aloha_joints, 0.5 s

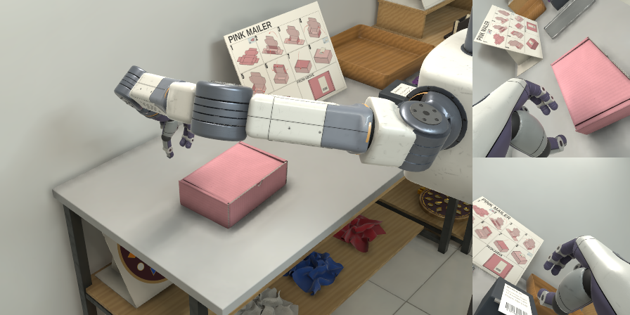R joints -28 117 -74 120 96 106 -5, 281 -518 169, 82 0 -57, 57 0 82, 29, tips 15 25 124, 23 69 125, 6 69 126, -10 40 66, -21 39 60. L joints 106 43 -124 68 -32 63 97, 616 257 173, 2 0 -100, -6 100 0, 40, tips 15 -19 124, 23 -74 125, 6 -74 125, -10 -40 67, -21 -39 60. Torso joints 670. Base. Camera -285 1171 967, 52 -66 -54, -78 -62 0
[1.847, 0.750, -2.160, 1.190, -0.552, 1.100, 1.697, 0.41, 0.015, -0.019, 0.124, 0.023, -0.074, 0.125, 0.006, -0.074, 0.125, -0.010, -0.040, 0.067, -0.021, -0.039, 0.060, -0.481, 2.036, -1.298, 2.098, 1.673, 1.850, -0.083, 0.30, 0.015, 0.025, 0.124, 0.023, 0.069, 0.125, 0.006, 0.069, 0.126, -0.010, 0.040, 0.066, -0.021, 0.039, 0.060, 0.670, 0.000, 0.000, 0.000]

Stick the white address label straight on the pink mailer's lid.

[1.842, 0.750, -2.159, 1.184, -0.550, 1.101, 1.691, 0.42, 0.015, -0.019, 0.125, 0.023, -0.074, 0.125, 0.007, -0.074, 0.125, -0.010, -0.040, 0.067, -0.021, -0.039, 0.060, -0.346, 1.619, -1.245, 1.773, 1.532, 1.904, -0.169, 0.28, 0.015, 0.027, 0.124, 0.023, 0.068, 0.125, 0.006, 0.067, 0.125, -0.010, 0.041, 0.066, -0.021, 0.039, 0.059, 0.671, 0.000, 0.000, 0.000]
